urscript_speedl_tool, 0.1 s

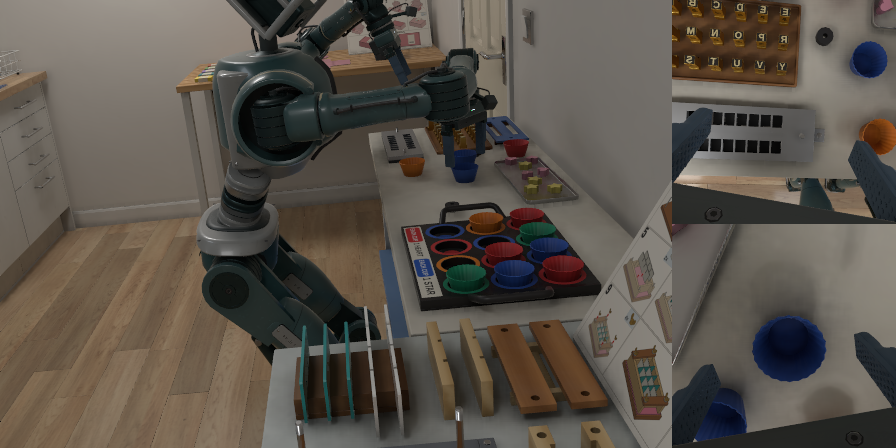R 249 484 1648, 0 100 0, -70 0 -71, 108. L 142 335 1911, 37 93 -6, -15 -1 -99, 110. Base. Camera 1403, -4 35 94, 100 10 0

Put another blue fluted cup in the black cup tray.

speedl(in_tool([-0.003, 0.000, 0.010, -0.02, 0.01, -0.09]), a=5) # right
rq_move(97) # right
speedl(in_tool([0.000, 0.000, 0.000, 0.00, 0.00, 0.00]), a=5) # left
rq_move(0) # left
set_base([0.000, 0.000, 0.00])
